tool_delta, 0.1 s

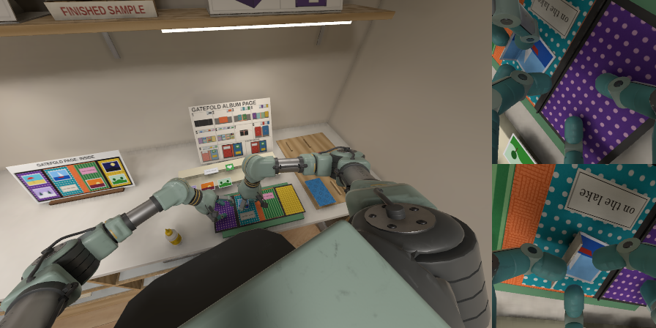R 2 655 352, -13 99 -1, -99 -13 -8, 28, tips 0 -15 126, 22 13 132, -22 13 133. L -86 649 321, 60 78 14, -18 31 -94, 44, tips 0 30 146, 26 -15 146, -26 -15 146. Base. Head -29 49. Camera 685, 0 75 66, 100 0 0

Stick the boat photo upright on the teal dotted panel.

R499500502500500500504t500493506i501500501m500500500 L494504508500499501509t500507502i500500500m493498502 B500500500
